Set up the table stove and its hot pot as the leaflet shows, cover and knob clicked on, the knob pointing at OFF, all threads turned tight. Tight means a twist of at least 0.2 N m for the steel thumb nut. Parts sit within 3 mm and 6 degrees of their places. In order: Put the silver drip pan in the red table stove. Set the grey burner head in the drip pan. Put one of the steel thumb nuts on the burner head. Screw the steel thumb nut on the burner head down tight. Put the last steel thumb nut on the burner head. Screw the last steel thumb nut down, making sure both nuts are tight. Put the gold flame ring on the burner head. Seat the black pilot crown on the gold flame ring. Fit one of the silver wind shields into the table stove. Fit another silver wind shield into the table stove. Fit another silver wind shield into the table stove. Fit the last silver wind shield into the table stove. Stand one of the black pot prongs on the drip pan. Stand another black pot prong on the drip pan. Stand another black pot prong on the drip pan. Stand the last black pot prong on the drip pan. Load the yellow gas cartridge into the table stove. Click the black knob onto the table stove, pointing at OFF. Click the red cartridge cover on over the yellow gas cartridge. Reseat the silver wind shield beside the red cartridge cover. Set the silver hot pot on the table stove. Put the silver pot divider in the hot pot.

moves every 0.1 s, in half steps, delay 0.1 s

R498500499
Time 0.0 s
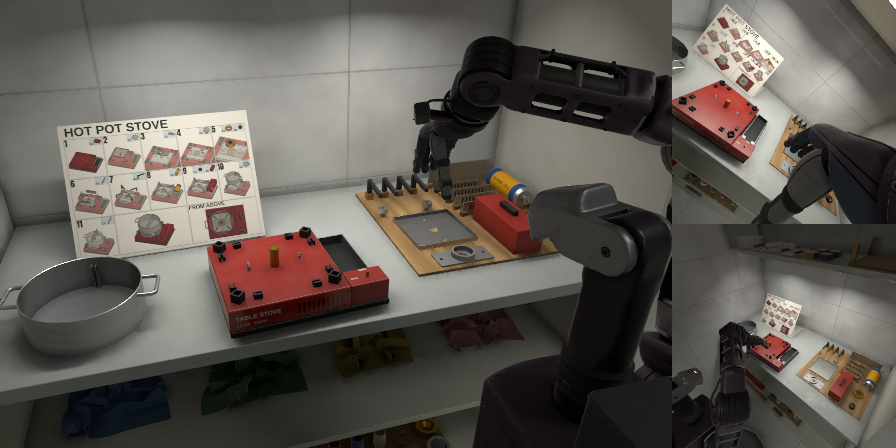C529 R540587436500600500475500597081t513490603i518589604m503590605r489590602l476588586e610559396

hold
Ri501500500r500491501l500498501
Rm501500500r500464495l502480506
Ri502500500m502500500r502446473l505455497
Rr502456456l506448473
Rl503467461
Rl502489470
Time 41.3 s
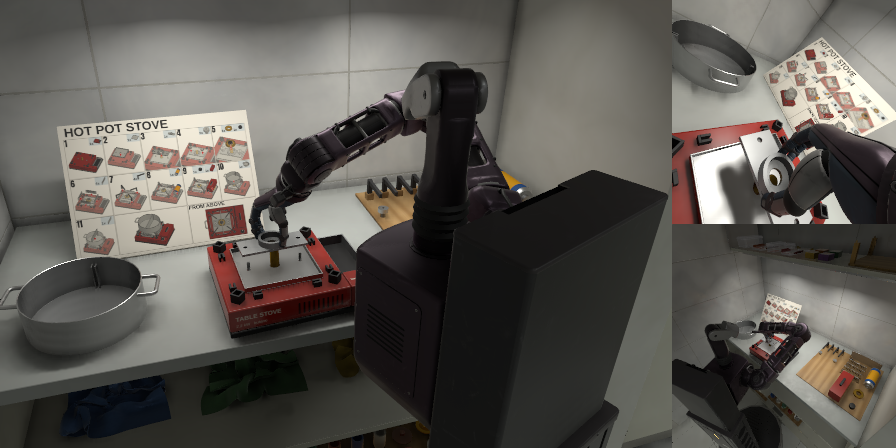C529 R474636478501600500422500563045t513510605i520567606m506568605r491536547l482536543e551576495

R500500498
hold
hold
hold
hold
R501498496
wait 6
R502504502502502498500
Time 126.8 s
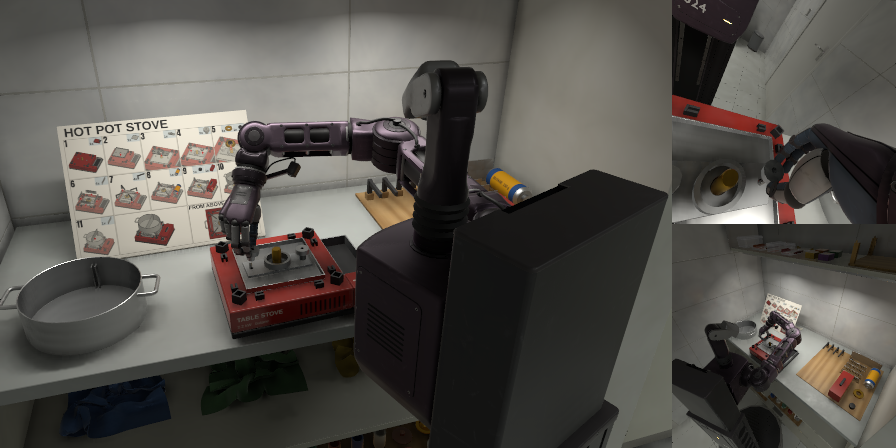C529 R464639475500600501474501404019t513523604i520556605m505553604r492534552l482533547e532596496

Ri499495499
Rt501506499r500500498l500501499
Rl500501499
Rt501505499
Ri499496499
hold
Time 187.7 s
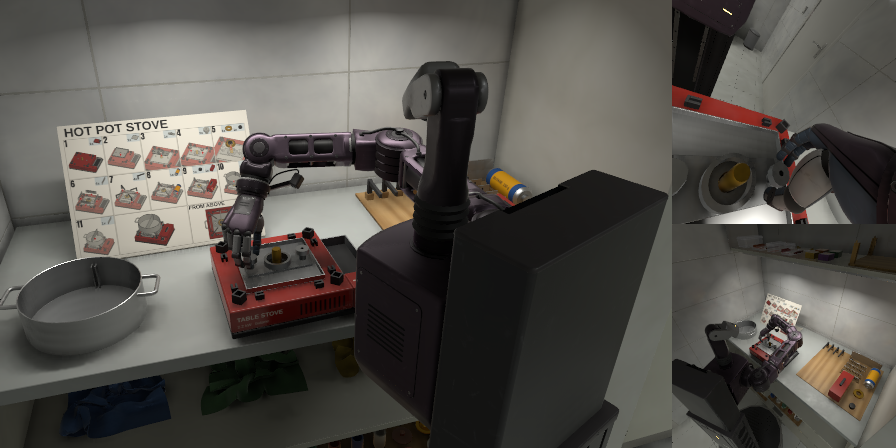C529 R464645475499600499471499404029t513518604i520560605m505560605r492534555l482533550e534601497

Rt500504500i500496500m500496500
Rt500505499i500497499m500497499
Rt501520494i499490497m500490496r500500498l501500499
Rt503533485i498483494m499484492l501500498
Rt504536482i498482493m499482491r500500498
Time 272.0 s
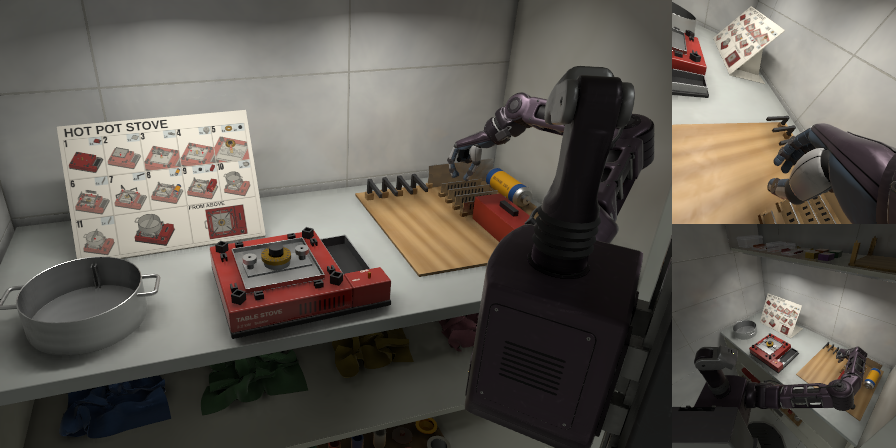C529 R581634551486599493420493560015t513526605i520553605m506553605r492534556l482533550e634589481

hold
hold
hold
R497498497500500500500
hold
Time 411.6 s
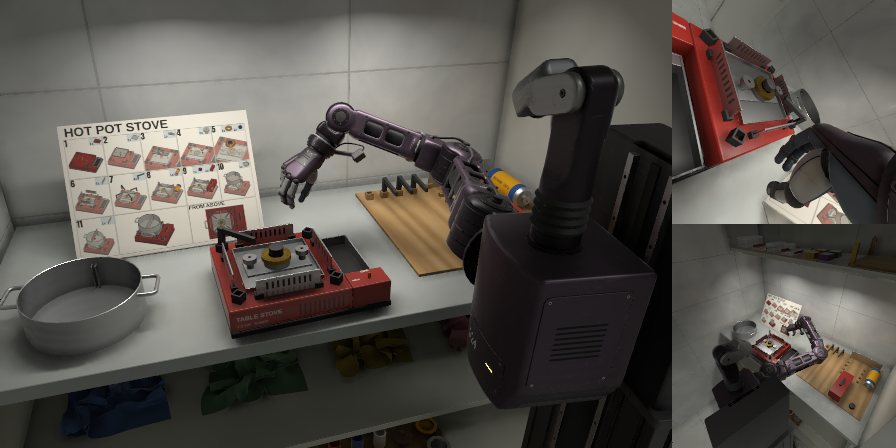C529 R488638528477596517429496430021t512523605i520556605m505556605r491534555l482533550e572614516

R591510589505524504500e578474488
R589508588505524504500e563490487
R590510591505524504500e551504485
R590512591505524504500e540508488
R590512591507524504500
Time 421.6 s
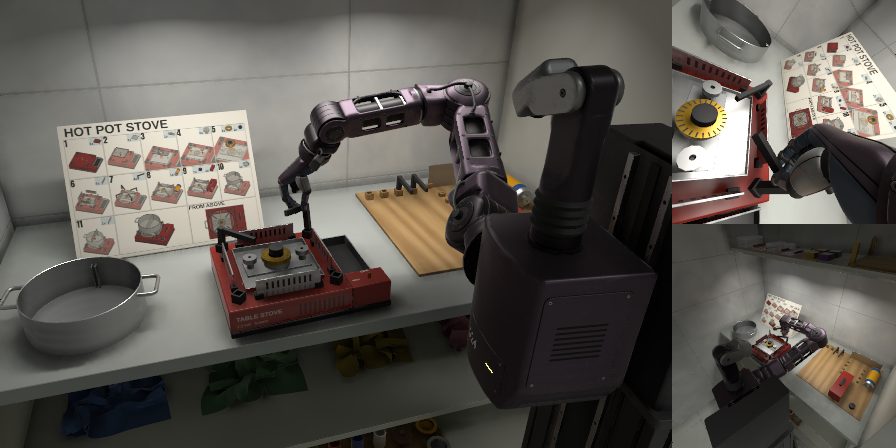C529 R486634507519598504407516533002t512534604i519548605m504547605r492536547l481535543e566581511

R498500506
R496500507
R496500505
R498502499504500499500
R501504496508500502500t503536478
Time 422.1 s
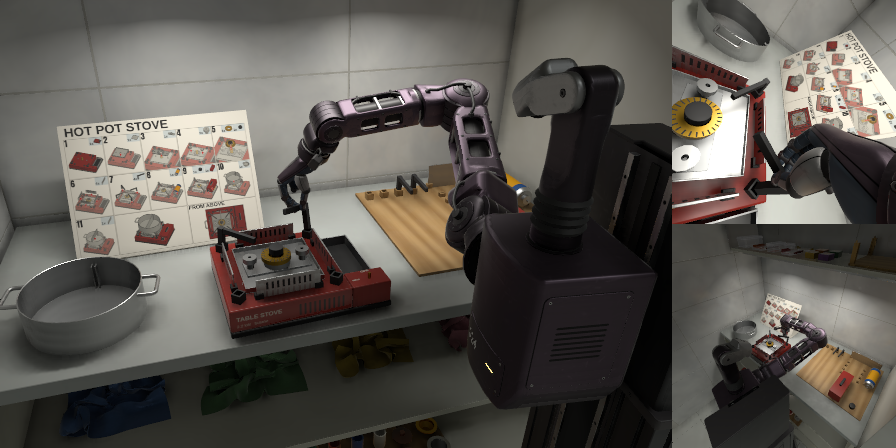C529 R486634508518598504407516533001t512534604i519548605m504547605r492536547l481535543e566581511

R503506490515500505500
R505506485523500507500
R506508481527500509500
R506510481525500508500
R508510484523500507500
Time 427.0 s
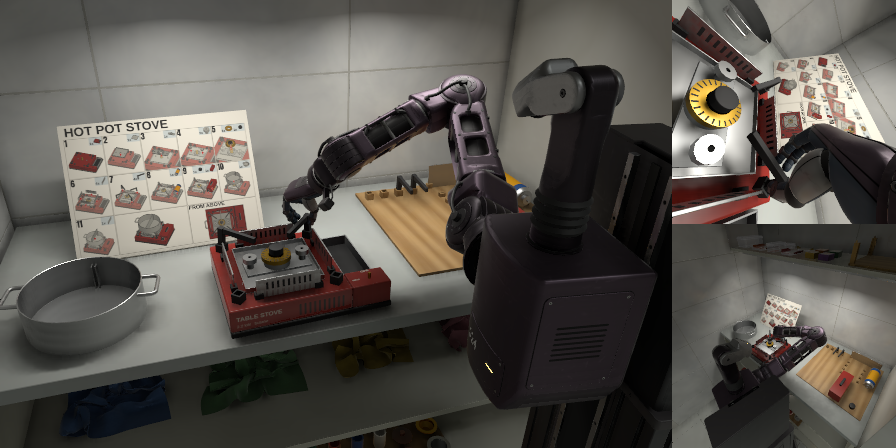C529 R488637503508594533406496535020t512523604i520556605m505556605r492534556l482533550e565578510

R515468545492528504500
R523474571489542507500
R528482589488554511500
R532486597487558513500
R536488596489560513500
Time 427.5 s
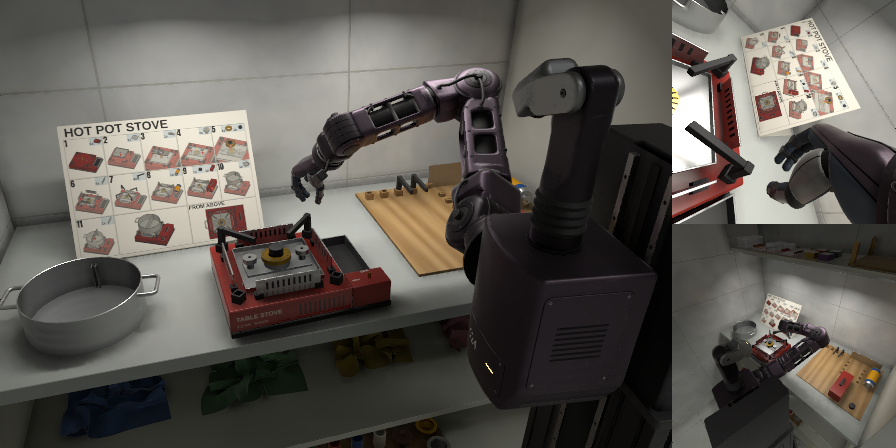C529 R493631520512597521424496565021t512523604i520556605m505556605r492534556l482533550e572575508

R540492589491560514500e514484490
R543494586493560516500e509476486
R547496583494560517500e509486490
R550500579496560518500e509498497
R555504577498560518500
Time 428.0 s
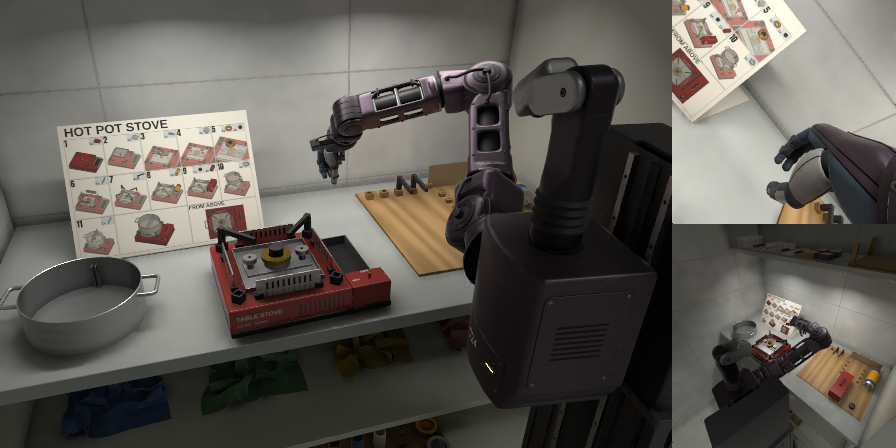C529 R504630542505600507468495595021t512523604i520556605m505556605r492534556l482533550e576572506

R559506572501560517500
R560506568503560518500
R559508565505558518500
R560512562505558516500e494500500
R559514557508560515500e484492499
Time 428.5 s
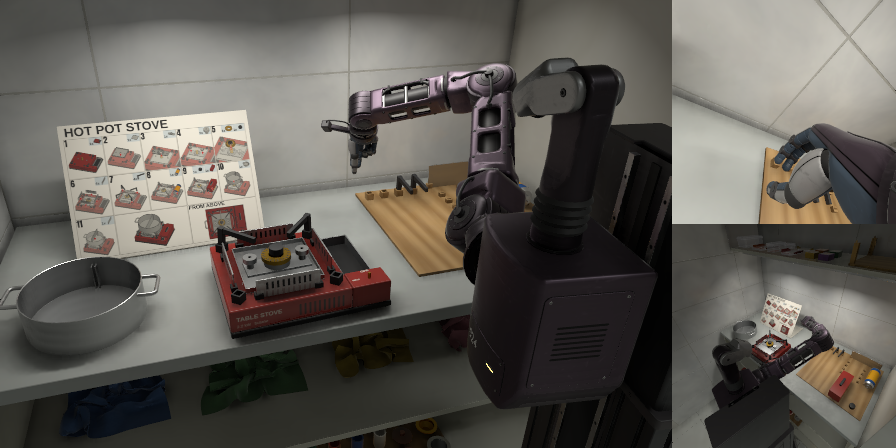C529 R518631560493599508517494598021t512523604i520556605m505556605r492534556l482533550e578574506

R559514551510560514500e482498503
R560518547512560514500e485506508
R560522543512558514500e475502506
R559524538513558513500e470504507
R557526531516558509500e463508509
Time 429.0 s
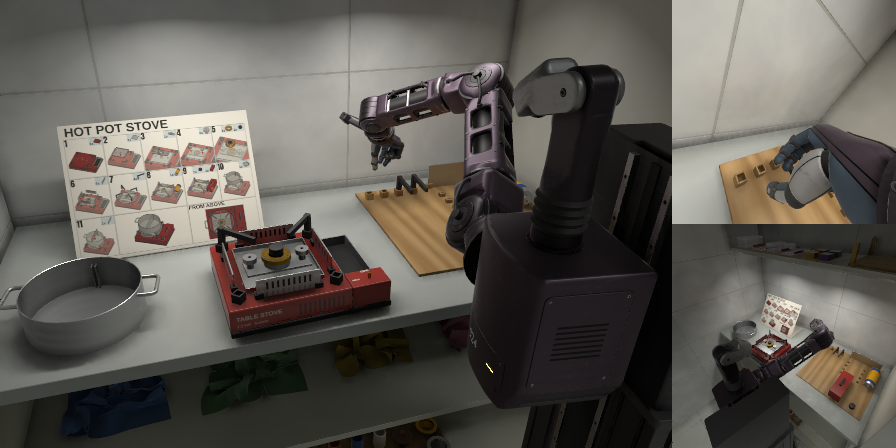C529 R533636574486597521566493575021t512523604i520556605m505556605r492534556l482533550e574573506

R554526528516558507500e461512510
R547522524515550507500e467516512
R538518519511540504500e471518512
R528514511508528502500e474512508
R515508505506516500500e480508504
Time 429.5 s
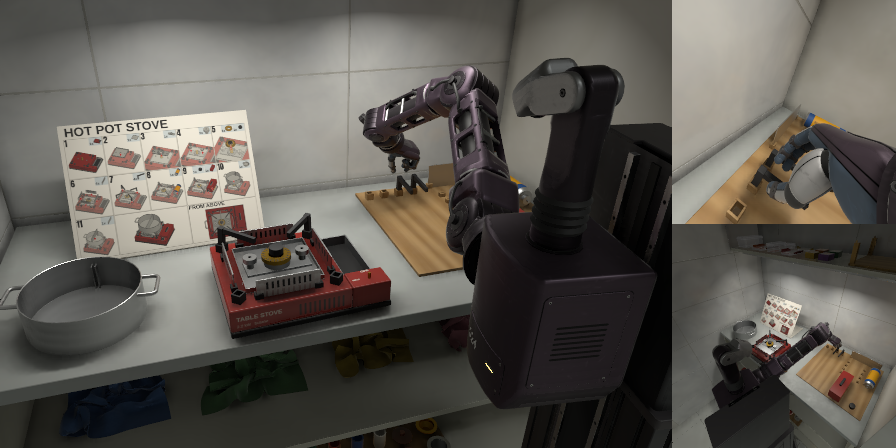C529 R547642582493592538593492537021t512523604i520556605m505556605r492534556l482533550e567575508

R506502502e489504501
hold
R499498497500500500500
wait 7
R499498497
hold
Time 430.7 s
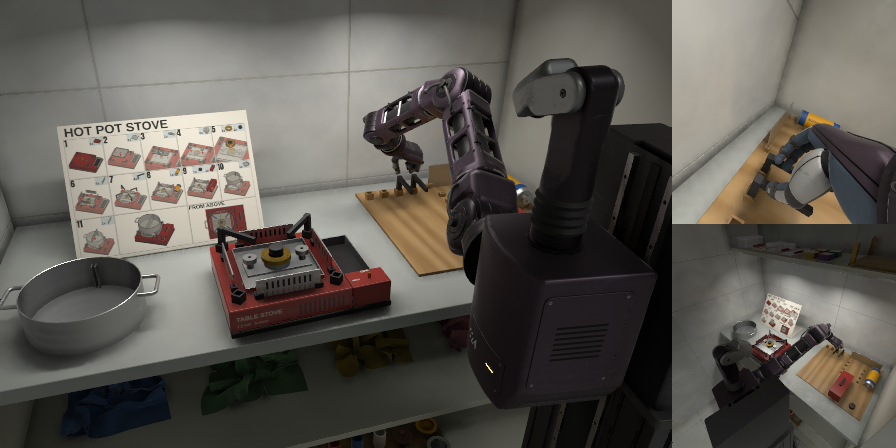C529 R549644583496591541595491530021t512523604i520556605m505556605r492534556l482533550e564576509

hold
R499508497
R499520497500502500500
R499530497499502502500
R498534499
R499528497
R497520497
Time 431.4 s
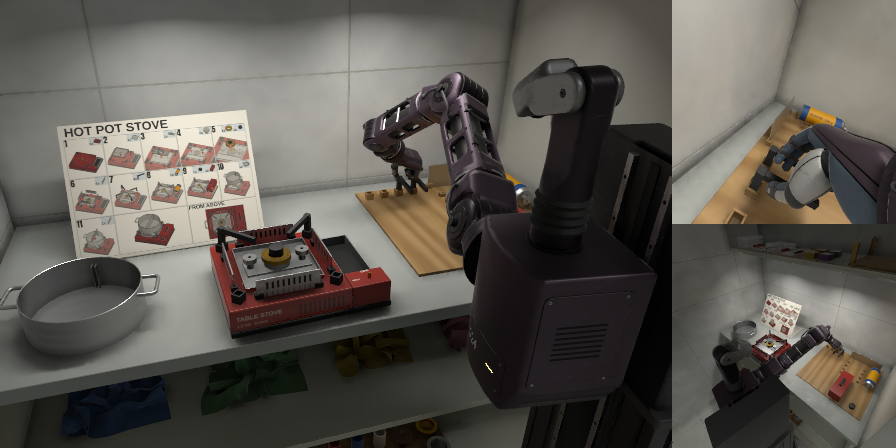C529 R549650584495591541595492529021t512523604i520556605m505556605r492534556l482533550e563580510

hold
hold
hold
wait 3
Rt500505500i500496500m500496500
hold
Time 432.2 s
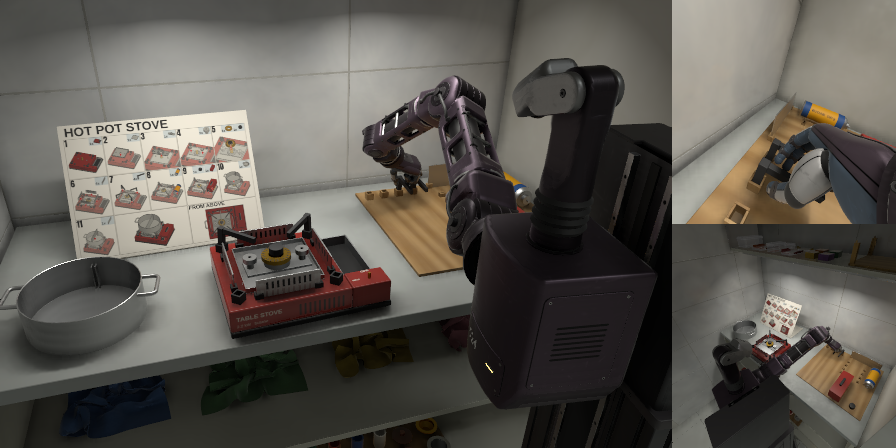C529 R548652583495591541595492529019t512523604i520555605m505555605r492534556l482533550e563580511

Rt500505500i500496500m500496500
Rt500505500i500496500m500496500
Rt500504500i500496500m500496500
Rt500504500i500495500m500496500
Rt500505500i500495500m500495500
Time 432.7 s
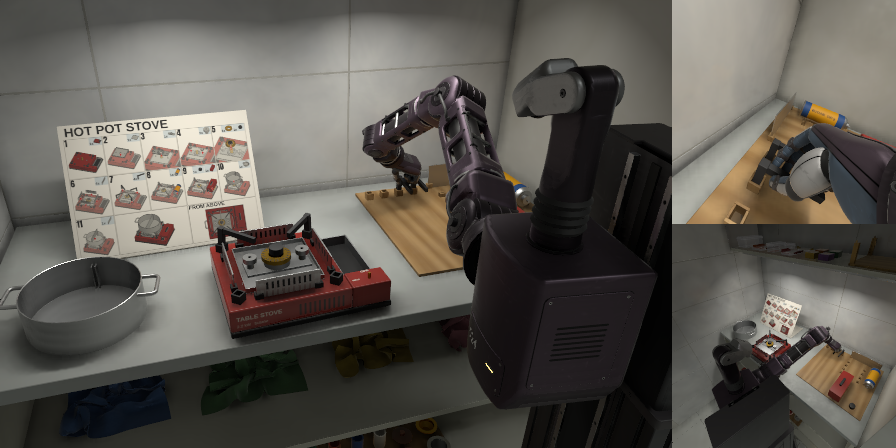C529 R548652583495591541595492529006t513530605i520549605m505549605r492534556l482533550e563580511

Rt500501500i500499500m500499500
Rt502517493i498493497m500493496r500500499l500500499
Rt504532483i496486493m499487492r500500497l500500498
Rt506539473i496480489m498482488l501500498
Rt506537475l501500498
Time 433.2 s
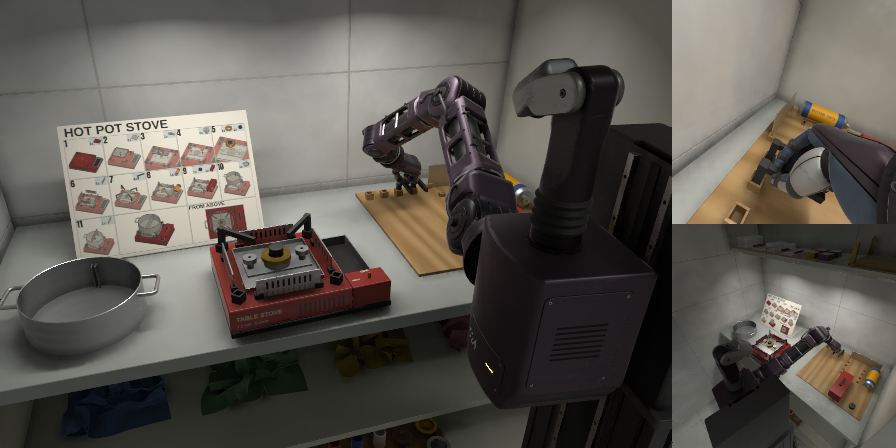C529 R548652583495591541595492529002t512533604i518548605m506548605r492534553l482533548e563580511

Rt506537475i497479489m498480488r500500498l501500498
Rr500500498
Rr500500498l500500498
hold
Ri495480490r500500498l500500498
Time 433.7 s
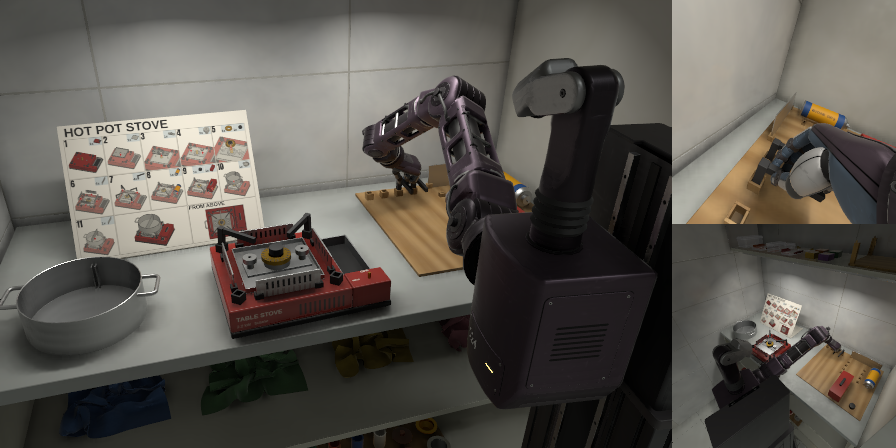C529 R548652583495591541595492529002t513533604i521547605m506547605r492534551l482533546e563580511

hold
hold
Ri496479489r500501498l500501498
R501492498
R501478498
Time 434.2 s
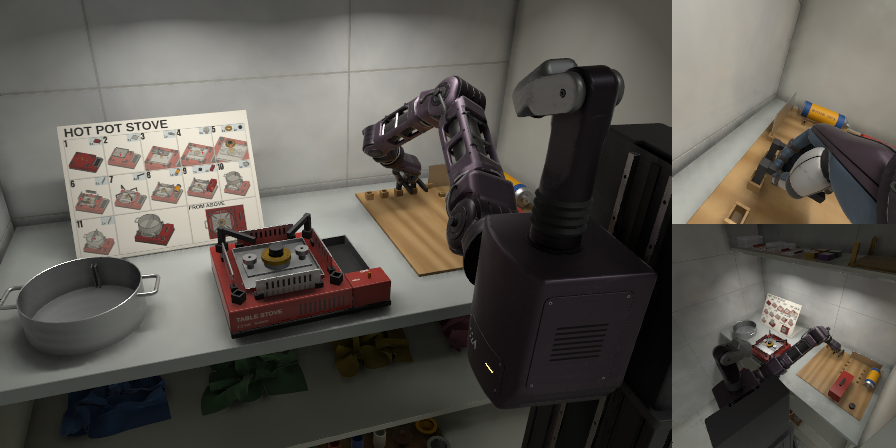C529 R549652583495591541595492529002t513534604i520548605m506548605r492535548l482534543e563580511

R499462496
R499452496r499501499l500501500
R495448490502490501500
R487448477503474503500
R478452463504458506500
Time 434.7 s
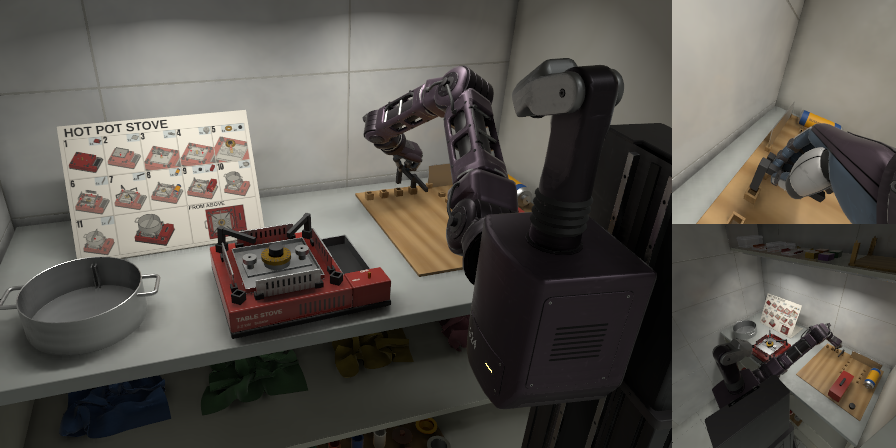C529 R547640582491591541593493536002t513534604i520548605m506548605r491535547l482535543e567572506

R473456453504448506500
R472462451504442506500
R470464450504440508500
R470464450503438509500
R470462450503438509500
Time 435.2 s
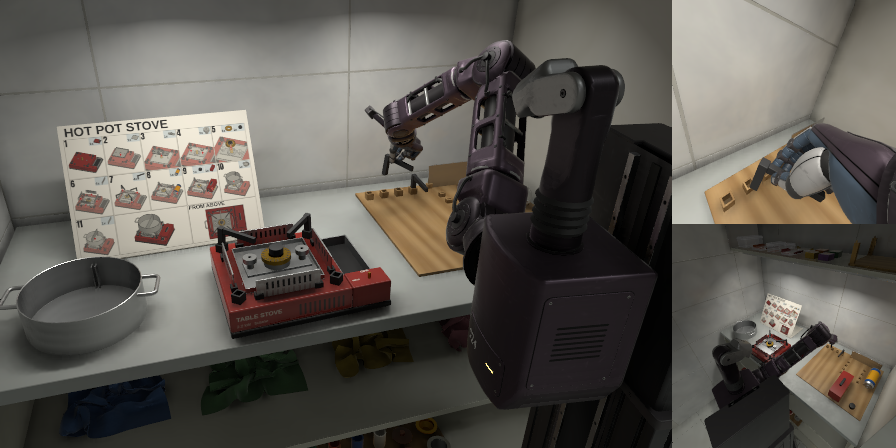C529 R540631571469588535568495573002t513534604i520548605m506548605r491536547l482535543e579562498

R471464453501442509500e597528479
R472466457501448509500e620584501
R474470462499450508500e613618514
R473468462499448508500e586618513
R466466455499444508500e555600512
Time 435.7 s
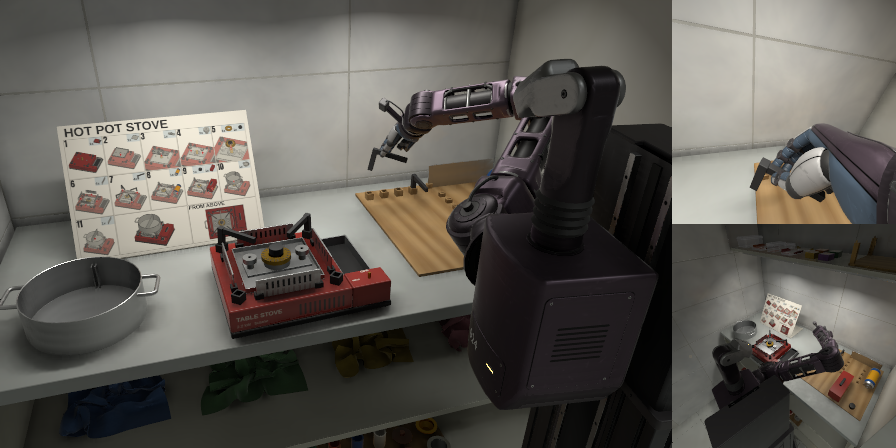C529 R532622558448584513521498598002t513534604i520548605m506548605r491536547l482535543e608579494

R460466447499440508500e532582511
R458466442498438506500e515586520
R453470436497438503500e494590532
R447474430497438501500e477580537
R439478421500440500500e466542533
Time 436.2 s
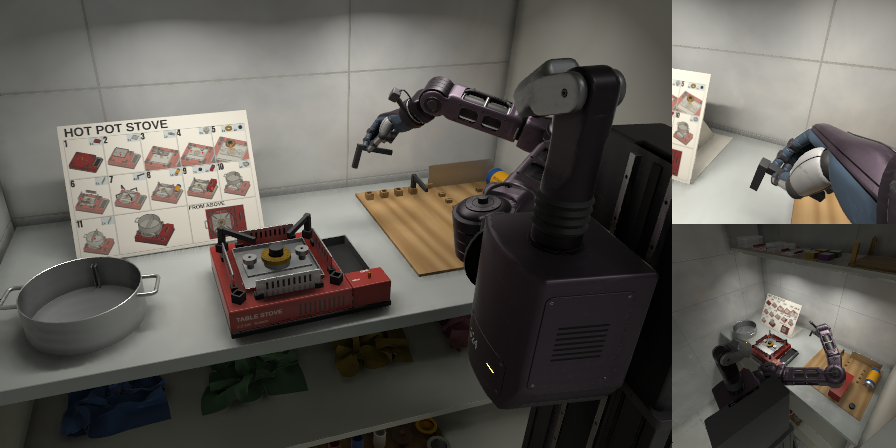C529 R521614542445582482468499595002t513534604i520548605m506548605r491536547l482535543e611601500

R432480411501440498500e458518532
R427484402504440495500
R422488397506440496500
R420492390506440494500e434488535
R421494388506444494500e426486535
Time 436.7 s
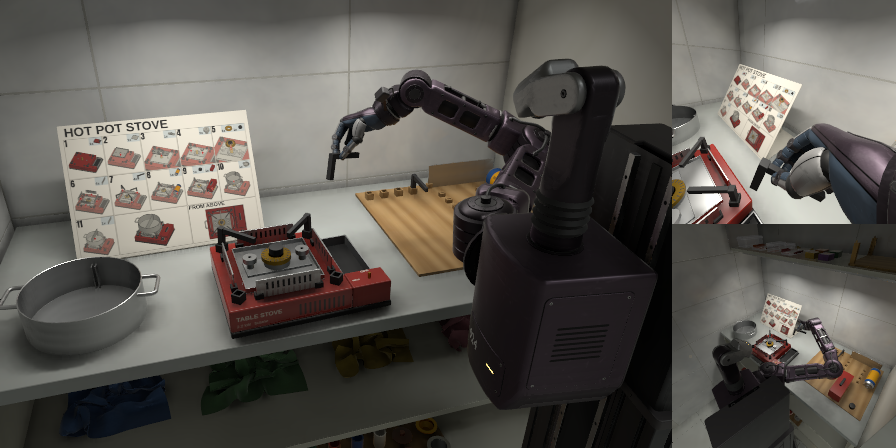C529 R503610517464585461424497565002t513534604i520548605m506548605r491536547l482535543e598602508

R419502387509452492500t506536476m498480487r500501500
R418510389511460491500
R421522388513470487500
R423530388516480484500
R430534397516492484500e382494512
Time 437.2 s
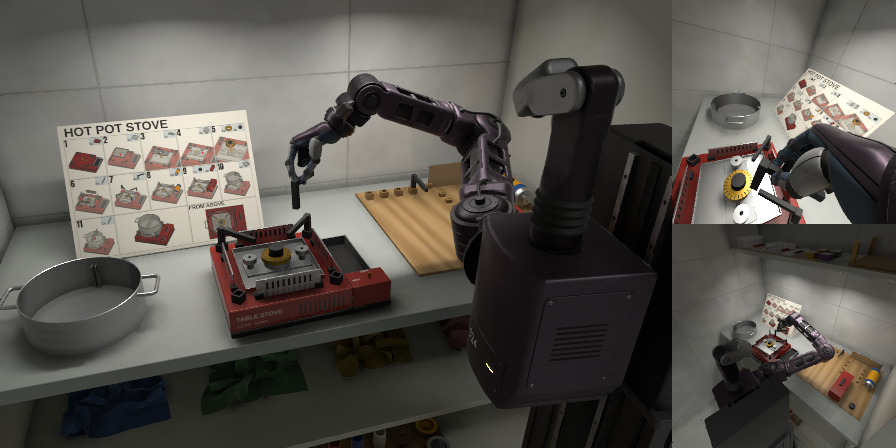C529 R484614489486592462407501537002t513534604i520548605m505548605r491536547l482535543e572599515

R438536408518498485500e375504501
R451534425514502488500e386520494
R467524451509502492500e425518492
R483512475504502495500e466494493
R491506482503502497500e485474493
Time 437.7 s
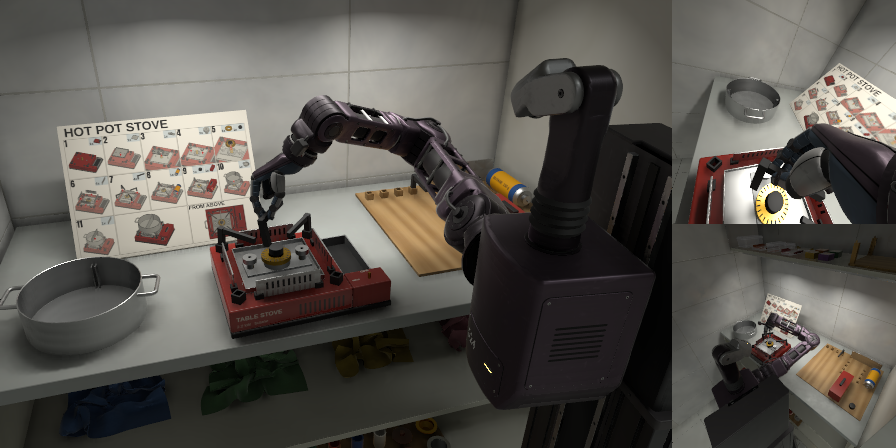C529 R473622473496596472408507538002t513534604i520548605m505548605r491536547l482535543e549601515

R490504480503502497500e486466491
R488506479503500497500
R486508479503500497500
R488508479503502497500
R490508480503502497500e491450482
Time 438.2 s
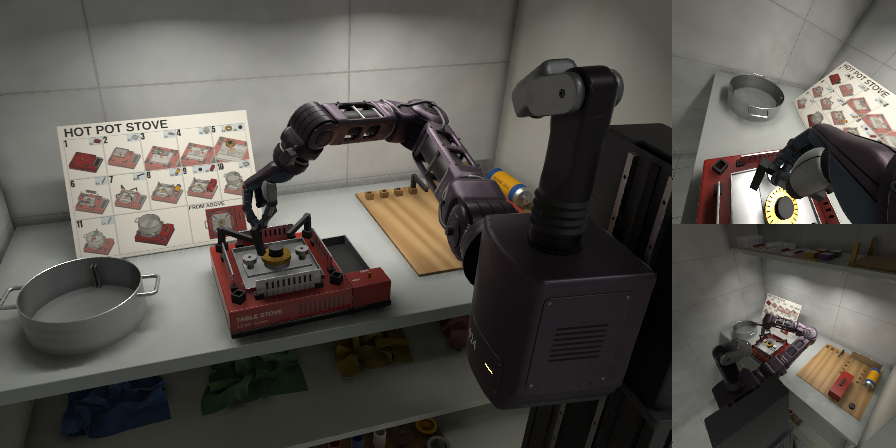C529 R470624469499597475408509539002t513534604i520548605m505548605r491536547l482535543e546589512

R489508482503502497500
R489508482503502497500
R482512473506502496500
R471520459508504490500
R469524454508504490500
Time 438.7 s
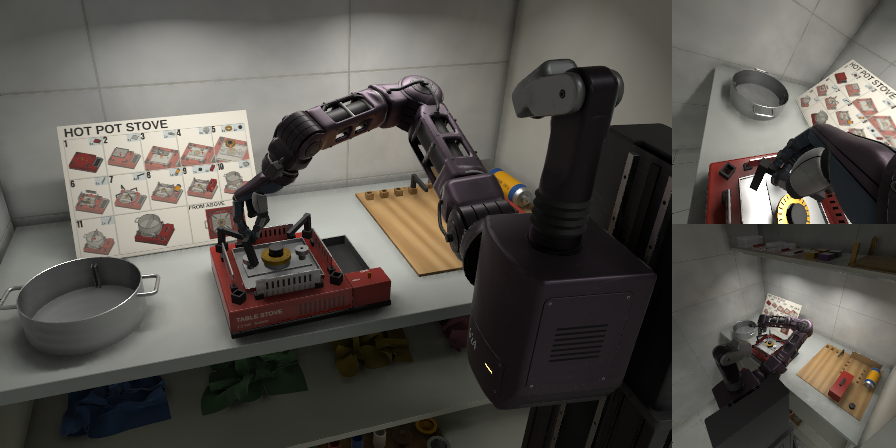C529 R466627463503598480410512542002t513534604i520548605m505548605r491536547l482535543e539575504

R476518463507502492500
R488510479
hold
hold
hold
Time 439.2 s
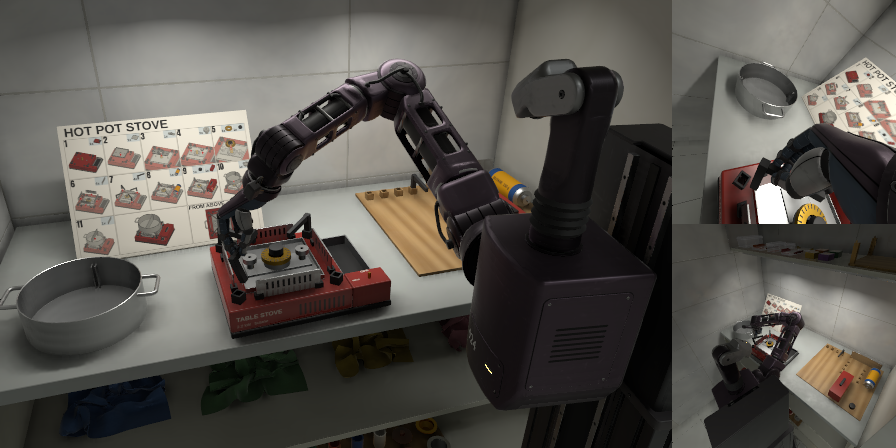C529 R463630458507598483411514543002t513534604i520548605m505548605r491536547l482535543e532570498

R501498496
hold
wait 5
R503498499
hold
Rt506535477m498479486
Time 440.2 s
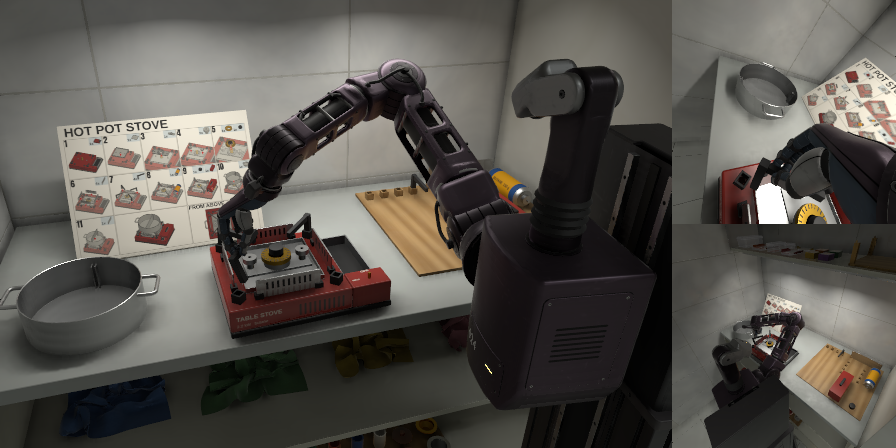C529 R463630458507598482411514543002t513534604i520548605m505548605r491536547l482535543e533570498

hold
hold
R498504487503502499500
R493510477503504499500
R493514477503504499500
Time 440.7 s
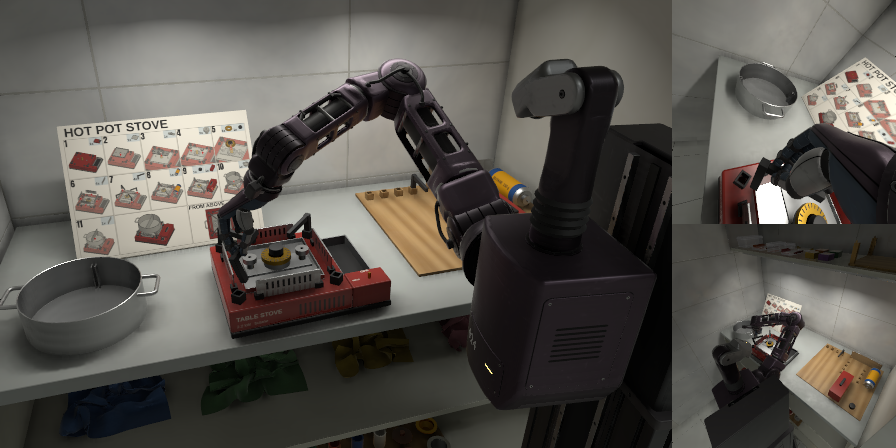C529 R463631456507598483411514544002t513533604i520548605m505547605r491536547l482535543e530569496

R494514485
R498510493500502500500
hold
R499500497
R495500496
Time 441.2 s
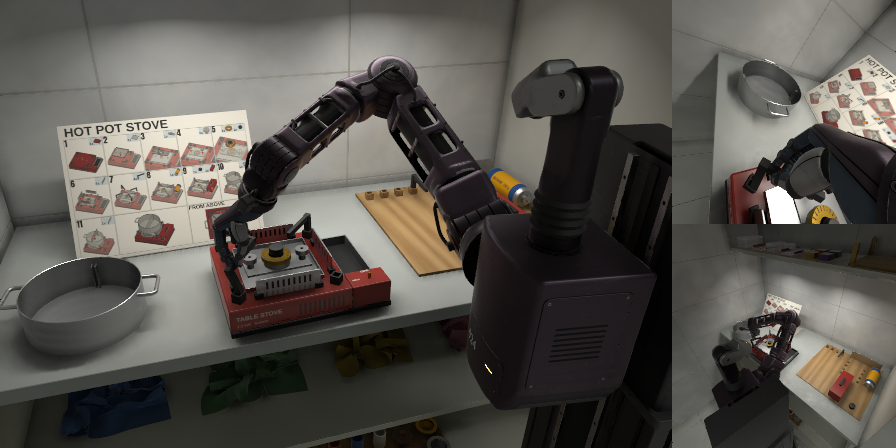C529 R461634454507598484412514546002t513533604i520548605m505547605r491536547l482535543e528568494

R492500493
R494500494
R497500497499500502500
R504502499498500508500
R511504504495500515500
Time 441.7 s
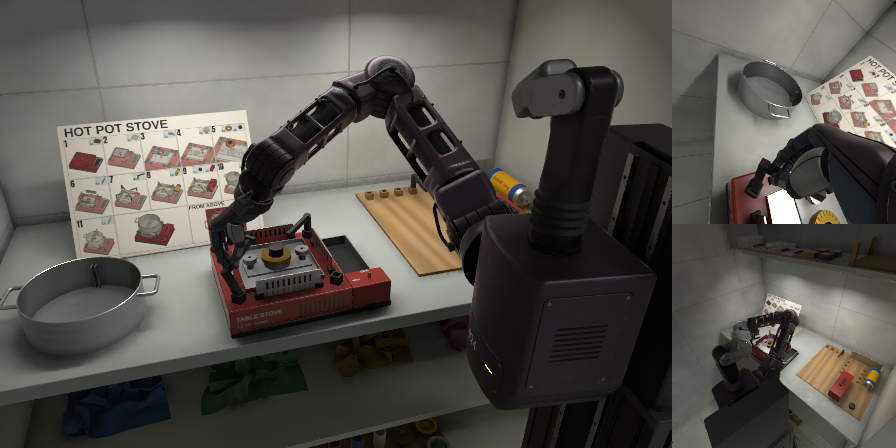C529 R460634453507598483412514546002t513533604i520548605m505547605r491536547l482535543e527568493

R515504505493500523500
R517506506491500527500
R518506504492500525500
R518506504493500523500
R514506502494500519500
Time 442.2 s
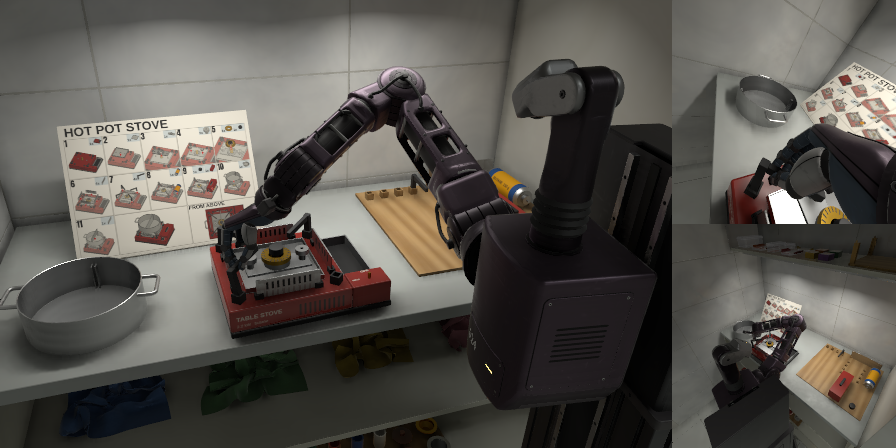C529 R463635455489597477411500545002t513533604i520547605m505547605r491536547l482535543e534575502

R509502499496500511500
hold
R501498498500500500500
R501500498
hold
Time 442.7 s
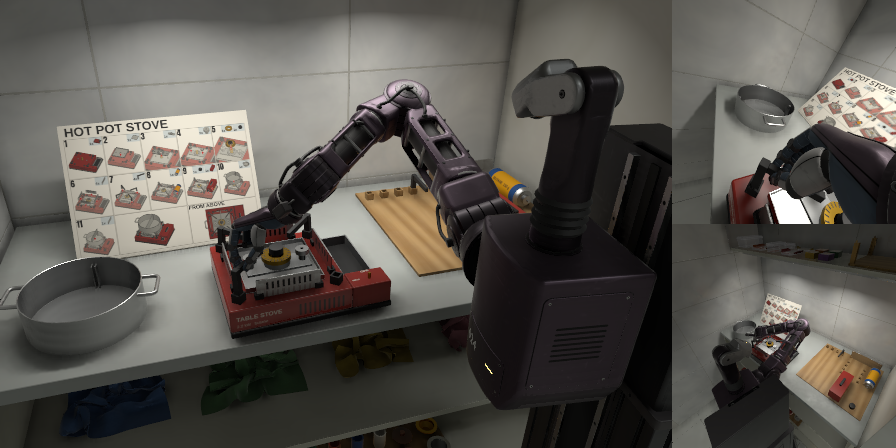C529 R464636455480594474411494545002t513533604i520548605m505547605r491536547l482535543e537581506

hold
hold
R501498498
Rt505535477m498480487
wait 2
R503506499
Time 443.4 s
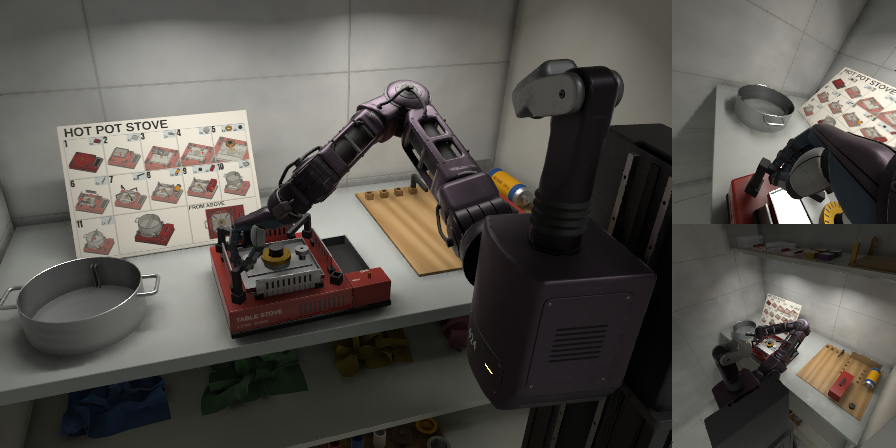C529 R464636455480595474411494545002t513533604i520547605m506547605r491536547l482535543e537581506

R503512499499500502500
R503514499
R503512499499500502500
R503508499
hold
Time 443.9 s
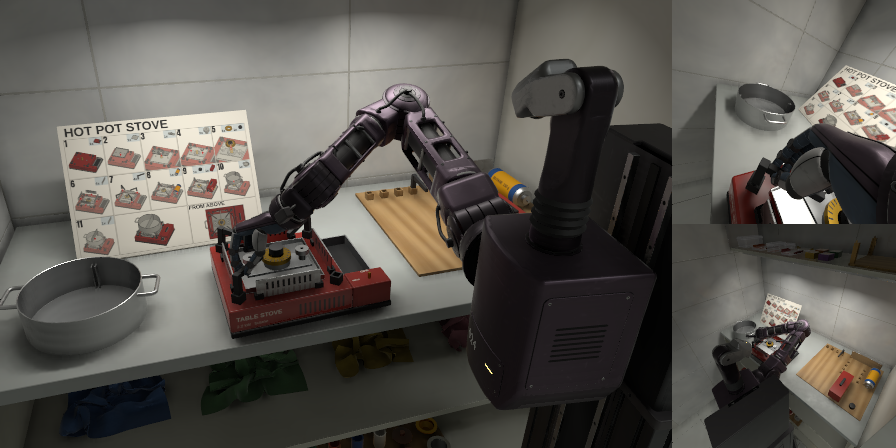C529 R465639455479594473411493545002t513533604i520547605m506547605r491536547l482535543e537584507

hold
hold
Rt502520491i498489495m499489494
Rt501500500i500499500m500499500
Rt500498500i500502500m500502500
Rt500497500i500504500m500504500
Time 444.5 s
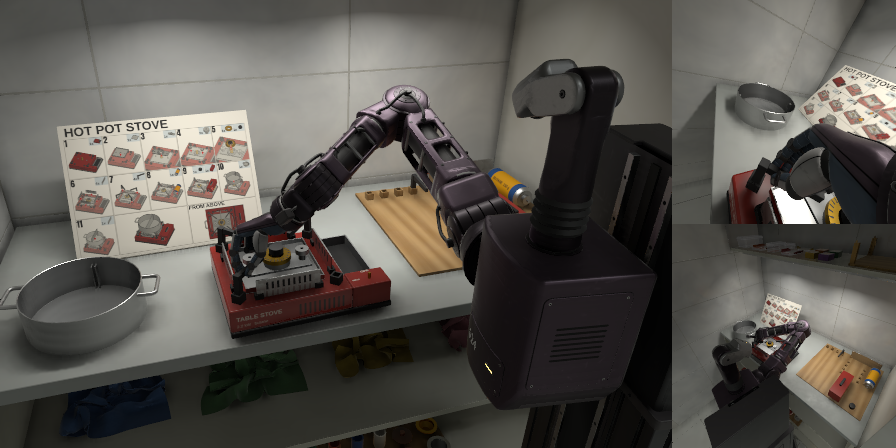C529 R465639455479594473411493545003t513532604i521548605m506548605r491536547l482535543e537584507

Rt500493500i500507500m500507500r500500501l500500501
Rt500492500i500508500m499507500r500498505l500498504
Rt500495500i499503500m499503500r500499503l500499503
Rr500498504l501498504
Rr500498503l501499503
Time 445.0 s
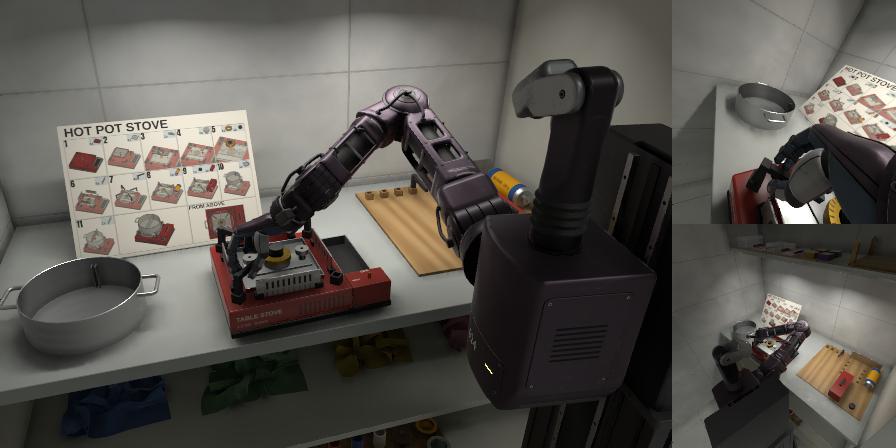C529 R465639455479594473411493545019t513524604i520556605m505555605r491535551l481534546e537584507

hold
Rr500500502
Rl500500501
Rl500500501
Rr500500501
hold
R501492498t500499500i500502500m500501500r500500501
R501478498
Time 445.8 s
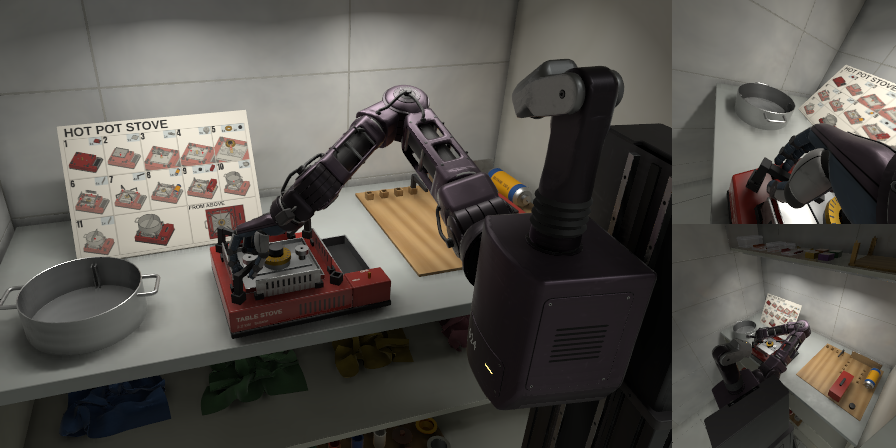C529 R465639455479594473411493545019t513524604i519555605m505555605r492533555l482533550e537584507

R505468510500506500500
R515466532500516500500
R525474559502526501500
R534482576502534501500e551554531
R538490584503538499500e559518519
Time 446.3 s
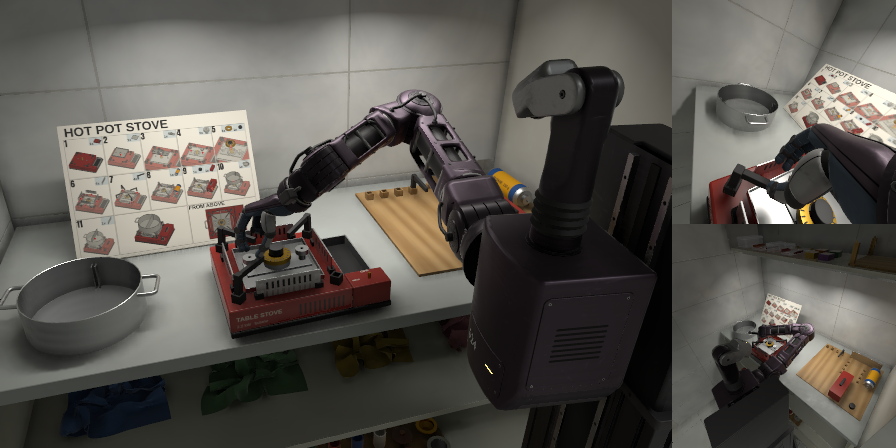C529 R468632464475594477418492556021t513523604i519556605m505556605r492533555l482533550e543587510

R541492593503544499500e575444495
R548490610503552499500e586408475
R558488620503556499500e587424474
R561490623503558499500e577450477
R564494620503556499500
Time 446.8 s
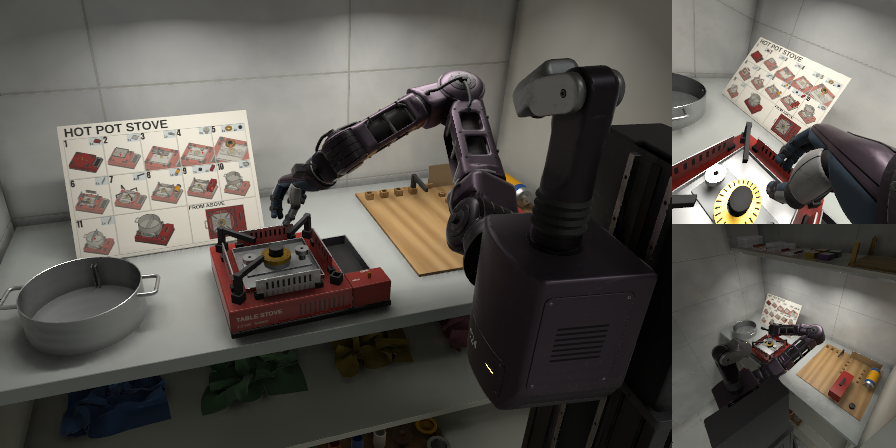C529 R480630492469594489448492585021t513523604i519556605m505556605r492533555l482533550e562577509

R568498615503556497500
R575500611501554496500
R578504608501554496500
R581504606503554499500
R582506605503554499500
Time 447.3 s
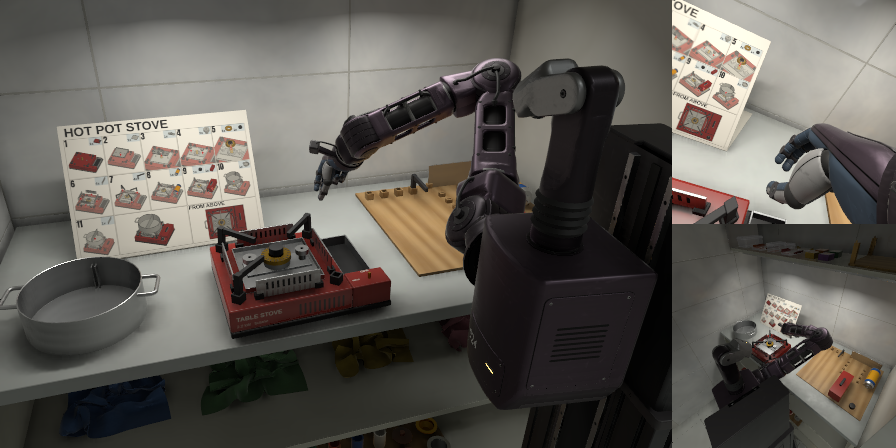C529 R501630524469595506498493600021t513523604i519556605m505556605r492533555l482533550e580570503

R582506605503554497500
R582508605501554496500
R584508603501554496500
R587512602501556496500
R587516596501558496500e480494502
